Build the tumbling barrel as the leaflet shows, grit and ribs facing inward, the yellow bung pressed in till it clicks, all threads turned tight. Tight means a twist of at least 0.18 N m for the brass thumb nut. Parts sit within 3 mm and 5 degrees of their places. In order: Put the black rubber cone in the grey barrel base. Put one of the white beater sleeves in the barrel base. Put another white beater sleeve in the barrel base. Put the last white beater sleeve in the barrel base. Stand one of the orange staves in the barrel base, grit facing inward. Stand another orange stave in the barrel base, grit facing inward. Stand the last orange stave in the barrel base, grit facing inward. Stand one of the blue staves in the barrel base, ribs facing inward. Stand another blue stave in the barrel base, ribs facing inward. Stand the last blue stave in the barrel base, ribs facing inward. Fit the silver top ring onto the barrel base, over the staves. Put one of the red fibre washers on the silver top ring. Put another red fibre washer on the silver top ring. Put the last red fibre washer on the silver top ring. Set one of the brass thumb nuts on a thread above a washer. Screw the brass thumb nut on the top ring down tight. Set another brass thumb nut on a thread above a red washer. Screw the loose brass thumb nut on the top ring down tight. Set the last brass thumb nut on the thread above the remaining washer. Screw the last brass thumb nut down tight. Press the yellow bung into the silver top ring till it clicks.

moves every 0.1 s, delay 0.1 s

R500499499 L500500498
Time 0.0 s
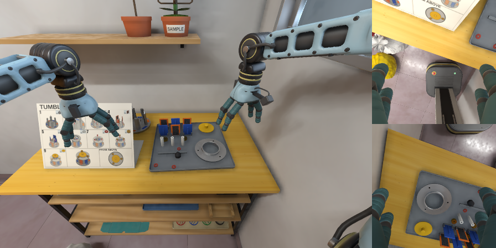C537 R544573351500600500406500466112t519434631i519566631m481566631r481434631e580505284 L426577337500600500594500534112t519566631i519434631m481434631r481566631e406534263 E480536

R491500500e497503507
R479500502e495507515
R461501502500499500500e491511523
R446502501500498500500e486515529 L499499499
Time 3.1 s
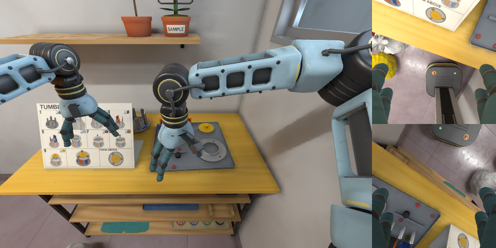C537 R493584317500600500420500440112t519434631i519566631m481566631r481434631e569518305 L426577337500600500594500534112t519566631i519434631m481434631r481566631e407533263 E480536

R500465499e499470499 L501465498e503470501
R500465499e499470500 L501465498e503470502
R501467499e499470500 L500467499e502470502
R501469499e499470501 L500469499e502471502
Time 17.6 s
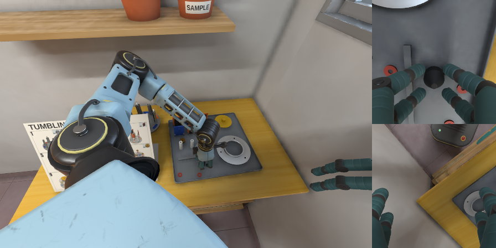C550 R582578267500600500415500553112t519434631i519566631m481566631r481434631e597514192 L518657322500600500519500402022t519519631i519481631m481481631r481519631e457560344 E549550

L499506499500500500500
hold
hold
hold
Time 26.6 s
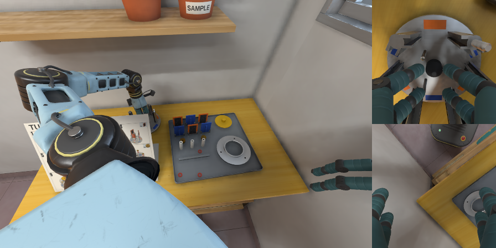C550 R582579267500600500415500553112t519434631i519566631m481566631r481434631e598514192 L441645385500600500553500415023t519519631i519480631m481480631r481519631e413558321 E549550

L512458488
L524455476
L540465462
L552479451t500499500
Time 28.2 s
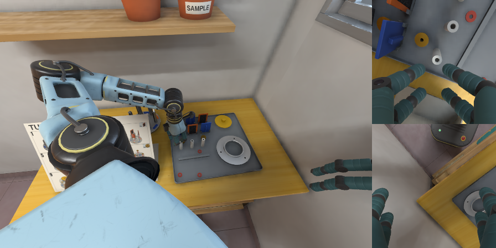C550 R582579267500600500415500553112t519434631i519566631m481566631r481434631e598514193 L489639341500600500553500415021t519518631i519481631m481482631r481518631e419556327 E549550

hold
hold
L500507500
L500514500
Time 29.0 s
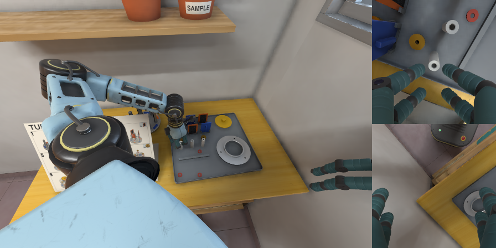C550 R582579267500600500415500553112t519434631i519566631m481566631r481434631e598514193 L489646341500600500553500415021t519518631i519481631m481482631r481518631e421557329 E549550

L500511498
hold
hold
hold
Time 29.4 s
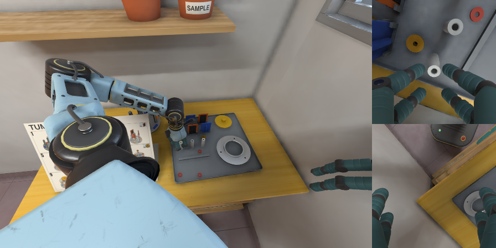C550 R582579267500600500415500553112t519434631i519566631m481566631r481434631e598514193 L489649341500600500553500415021t519518631i519481631m481482631r481518631e423557330 E549550

hold
Lt500495500i500505500m500506500r500496500
hold
Lt500494500i500505500m500506500r500496500
Lt500498500i500502500r500496500
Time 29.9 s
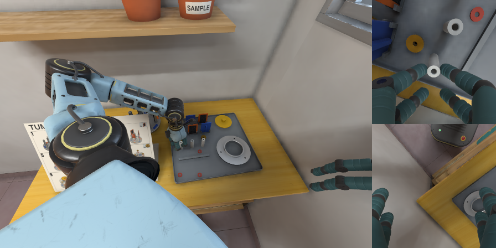C550 R582579267500600500415500553112t519434631i519566631m481566631r481434631e598514193 L489649341500600500553500415014t519514632i519484631m481487631r481515631e423557330 E549550

Lt500497498i500504498m500504498r500497499
Lt500494497i500510496m500508496r500493497
Lt500491496i500516494m500513494r500488495
Li500515494
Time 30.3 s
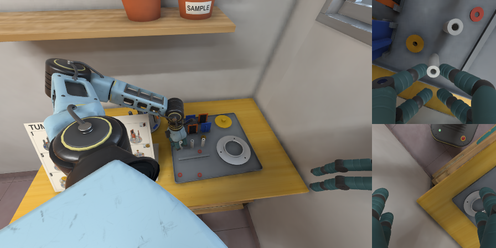C550 R582579267500600500415500553112t519434631i519566631m481566631r481434631e598514193 L489649341500600500553500415011t519513631i519486631m481494628r481508629e423557330 E549550

L500497499t500491497i500515494
L500489499
L498478500
L492466507500499500500
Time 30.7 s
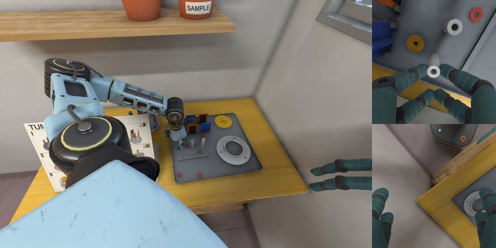C550 R582579267500600500415500553112t519434631i519566631m481566631r481434631e598514193 L489646341500600500553500415010t519513631i519486631m481495628r481507628e421557330 E549550

L482459516500498500500e477498478
L469459530500496500500e472499473
L458462540500495500500e473501471
L451466548500495500500e477502473
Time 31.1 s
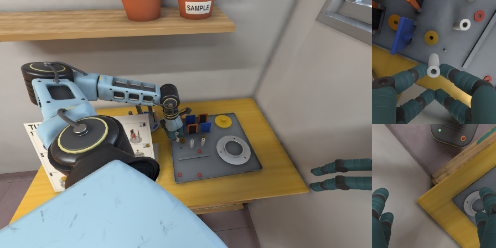C550 R582578267500600500415500553112t519434631i519566631m481566631r481434631e598514193 L482634348500600500556500417010t519513631i519486631m481495628r481507628e414556322 E549550

L447468551500495500500
L446469553500495501500
L446470553500494501500
L445472554500494501500
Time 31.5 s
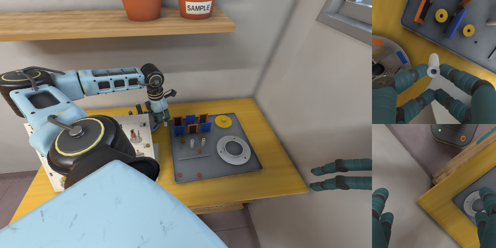C550 R582578267500600500415500553112t519434631i519566631m481566631r481434631e598514193 L466625364500600499560499420010t519513631i519486631m481495628r481507628e409556316 E549550

L445474554500494500500e501501501
L445478554501495500500e505502507
L447483551501495501500e507502509
L456492542501496501500
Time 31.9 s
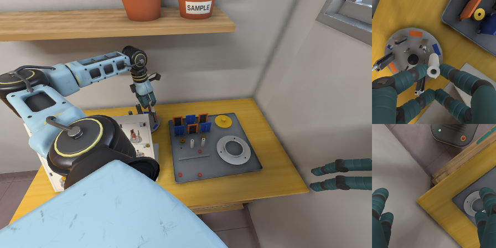C550 R582578267500600500415500553112t519434631i519566631m481566631r481434631e598514192 L450618381501600499565499424010t519513631i519486631m481495628r481507628e409556316 E549550

L467501531501496501500
L480505518
hold
hold
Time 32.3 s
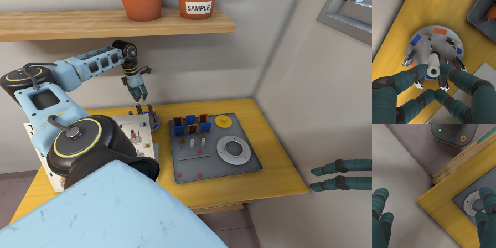C550 R582579267500600500415500553112t519434631i519566631m481566631r481434631e598514192 L442619389501600499567499426010t519513631i519486631m481495628r481507628e411556319 E549550

hold
hold
hold
L500512498501501501500
L500524498501501502500
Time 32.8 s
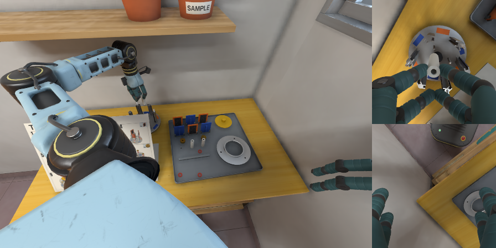C550 R582579267500600500415500553112t519434631i519566631m481566631r481434631e598514192 L441619389500600500567500426010t519513631i519486631m481495628r481507628e411556319 E549550

L500538498
L500544498
L500541498
L500534498
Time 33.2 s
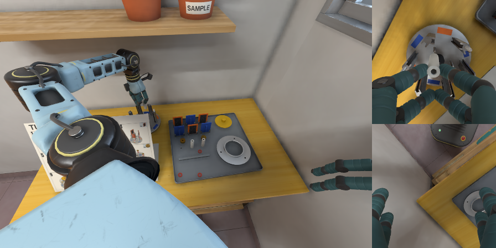C550 R582579267500600500415500553112t519434631i519566631m481566631r481434631e598514192 L441630389498600500567501425010t519513631i519486631m481495628r481507628e413556321 E549550

L500529498
L499528498
L500527498
L499526499
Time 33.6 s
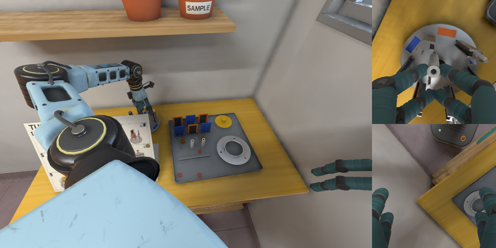C550 R582579267500600500415500553112t519434631i519566631m481566631r481434631e598514192 L441640389498600500567501425010t519513631i519486631m481495628r481507628e415556323 E549550

L500519499
hold
hold
hold
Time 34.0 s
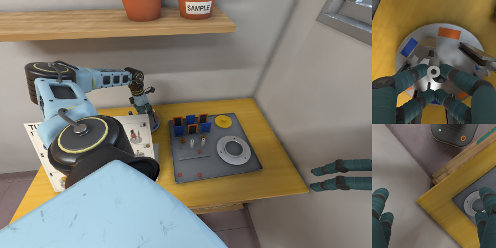C550 R582579267500600500415500553112t519434631i519566631m481566631r481434631e598514192 L441646389498600500567501425010t519513631i519486631m481495628r481507628e417556325 E549550

hold
hold
Lt500495498i500508497m500503498r500497498
Lt500499500i500499500m500501500r500501500
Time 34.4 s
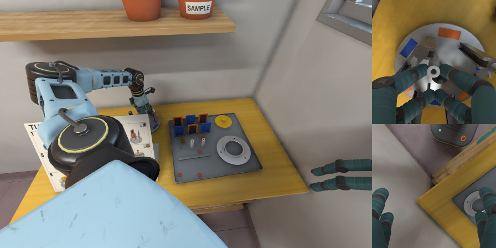C550 R582579267500600500415500553112t519434631i519566631m481566631r481434631e598514192 L441646389498600500567501425010t519513631i519486631m481495628r481507628e417556325 E549550

Lt500502500i500498500m500498500r500502500
Lt500504500i500496500m500496500r500504500
Lt500504500m500495500
Lm500495501r500503501
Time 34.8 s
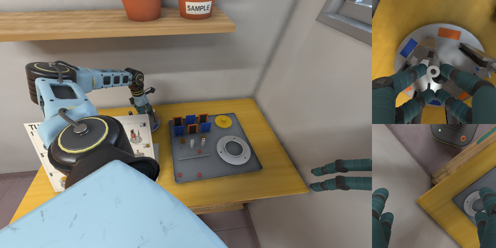C550 R582579267500600500415500553112t519434631i519566631m481566631r481434631e598514192 L441646389498600500567501425017t519516631i519483631m481493628r481510628e417556325 E549550

Lt500502500m500493502r500505502
Lm500493502r500505502
Lm500494502r500505502
Lm500495501
